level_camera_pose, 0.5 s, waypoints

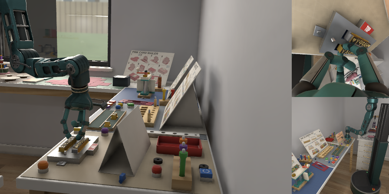R -233 339 951, -4 91 -41, -12 -42 -90, 26, tips 0 30 107, 14 8 155, -15 8 155. Base. Camera 372, 1 20 98, 100 -4 0
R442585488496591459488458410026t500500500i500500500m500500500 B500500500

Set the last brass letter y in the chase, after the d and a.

R442585488496591459488458410031t500500499i504502498m496502498
